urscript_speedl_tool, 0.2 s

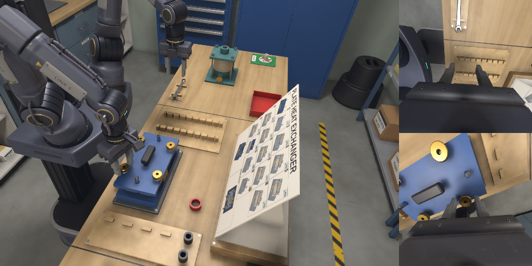R -203 647 551, 0 100 1, -55 0 -83, 42. L -69 553 954, 0 100 0, 97 0 -24, 50. Base. Camera 756, 3 67 74, 100 -4 0

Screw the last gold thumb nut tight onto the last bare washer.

speedl(in_tool([0.009, 0.024, -0.110, 0.00, -0.01, -0.18]), a=5) # right
rq_move(158) # right
speedl(in_tool([0.000, 0.000, 0.000, 0.00, 0.00, 0.00]), a=5) # left
rq_move(139) # left
set_base([0.000, 0.000, 0.00])
